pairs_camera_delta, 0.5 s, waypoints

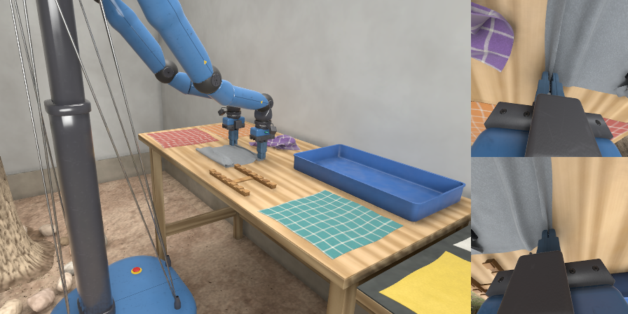R 110 -6 1455, -2 95 32, 84 -16 52, 2. L -10 -68 1630, -2 94 33, -84 17 -51, 7. Base. Camera 478, 1 -95 -32

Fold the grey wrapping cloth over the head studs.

R: position x=-11 y=-25 z=-16 rotation rx=+1.7 ry=+1.0 rz=-2.8 grip=-2 | L: position x=-11 y=-25 z=-16 rotation rx=+2.2 ry=+0.9 rz=-2.6 grip=-1 | base forward=+0 left=+0 turn_left=+0.0
